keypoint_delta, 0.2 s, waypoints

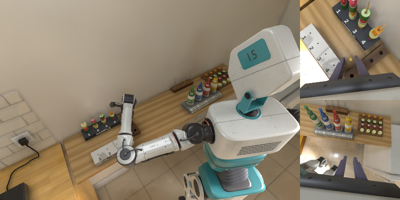R 598 732 799, -19 93 32, 85 0 53, 27. L -211 900 647, -26 97 -1, -5 0 100, 40. Base. Camera 921, -3 71 70, 100 4 0

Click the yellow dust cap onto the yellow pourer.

R500500500 L500503500499499500498499500 B500500500
